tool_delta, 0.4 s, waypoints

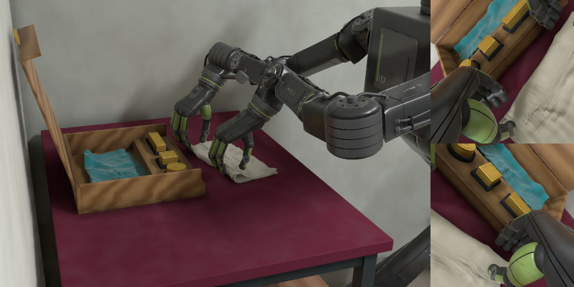R -48 511 1290, 3 100 1, -83 3 -55, 30, tips 15 24 125, 21 69 126, 4 69 126, -12 70 122, -27 72 110. L 44 511 1139, 2 100 2, 100 -2 7, 30, tips 14 -24 124, 21 -69 125, 4 -69 126, -12 -70 121, -27 -72 109. Base. Camera 546, 0 37 93, 100 -1 0

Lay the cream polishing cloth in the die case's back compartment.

R500500520499499510501t500500500l500500500 L500500520500499506501t500500500i500500500m500500500l500500500 B500500500
